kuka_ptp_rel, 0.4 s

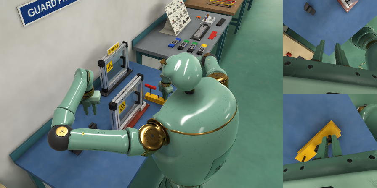R joints 82 55 -108 89 -119 71 -59, 465 -352 63, 0 0 -100, -97 23 0, 12. L joints 122 58 -99 113 -112 119 152, 417 269 390, 0 0 -100, -69 -73 0, 28. Torso joints 358. Base. Camera -330 645 1201, 54 -52 -66, -70 -72 -1

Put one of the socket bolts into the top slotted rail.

R: PTP_REL {A1 4.64, A2 2.57, A3 0.17, A4 4.38, A5 -0.26, A6 5.08, A7 -1.12}
R: GRIP(0.0)
